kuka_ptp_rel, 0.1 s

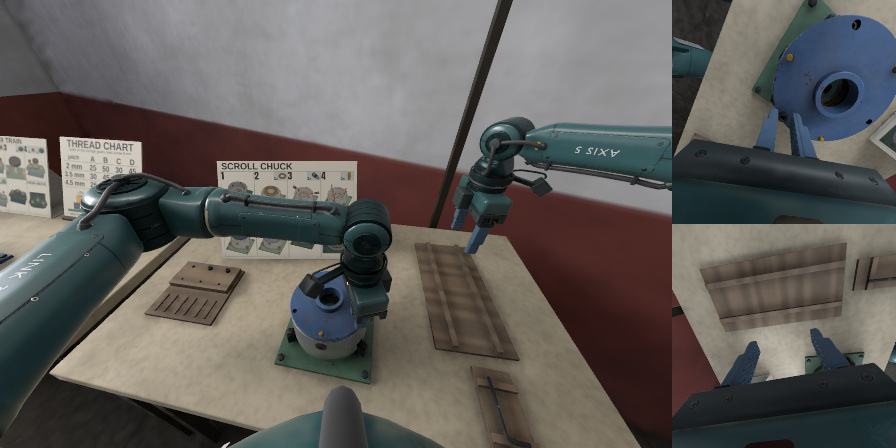R joints 115 46 -117 89 -73 82 -50, 509 -272 201, 0 0 -100, -100 4 0, 71. L joints 90 11 -93 105 89 -87 -162, 354 -35 131, 0 -1 -100, 97 23 0, 18. Torso joints 430. Base. Camera 116 2 522, 80 2 -60, 2 -100 0

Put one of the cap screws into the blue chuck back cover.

L: GRIP(21.2)
